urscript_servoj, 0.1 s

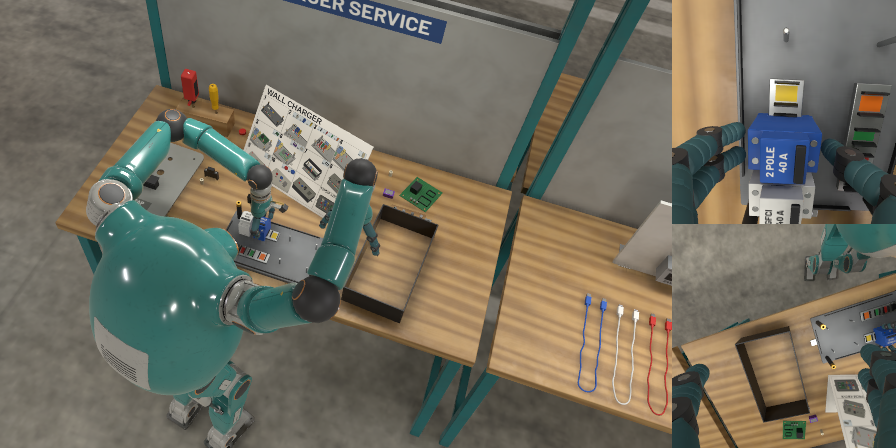R joints 26 147 4 105 -31 94 109, 283 -338 419, 0 0 -100, 0 100 0, 126, tips 0 -75 146, 12 74 147, -12 74 147. L joints 91 37 -80 108 -95 82 -74, 378 11 59, 1 -1 -100, -96 -27 -1, 65, tips 0 41 145, 12 -41 147, -12 -41 146. Torso joints 478. Base. Camera -547 -723 1737, 52 27 -81, 55 -83 8
servoj([0.4515, 2.5575, 0.0721, 1.8352, -0.5338, 1.6492, 1.9066]) # right
rq_move(0) # right
set_thumb([0.000, -0.075, 0.146]) # right
set_index([0.012, 0.074, 0.147]) # right
set_middle([-0.012, 0.074, 0.147]) # right
servoj([1.5957, 0.6384, -1.3943, 1.8880, -1.6639, 1.4280, -1.2912]) # left
rq_move(124) # left
set_thumb([0.000, 0.041, 0.145]) # left
set_index([0.012, -0.041, 0.147]) # left
set_middle([-0.012, -0.041, 0.146]) # left
set_torso([0.478])
set_base([0.000, 0.000, 0.0000])

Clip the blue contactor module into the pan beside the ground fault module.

rq_move(109) # left
set_thumb([0.000, 0.045, 0.145]) # left
set_index([0.012, -0.044, 0.146]) # left
set_middle([-0.012, -0.043, 0.146]) # left
